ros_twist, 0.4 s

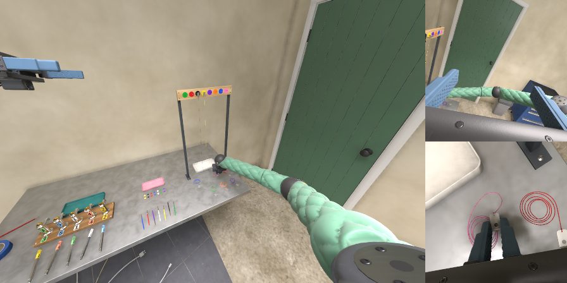R 951 -435 16, 37 -11 -92, -28 -96 0, 15. L 645 139 819, -2 -100 -7, -98 0 22, 110. Camera 142 -43 845, 79 -33 -51, -39 -92 0

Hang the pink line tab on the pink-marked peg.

right_twist: {linear: {x: -0.003, y: -0.001, z: 0.069}, angular: {x: -0.05, y: 0.02, z: 0.13}}
right_gripper: {position: 0.010}
left_twist: {linear: {x: 0.000, y: 0.000, z: 0.000}, angular: {x: 0.00, y: 0.00, z: 0.00}}
left_gripper: {position: 0.110}
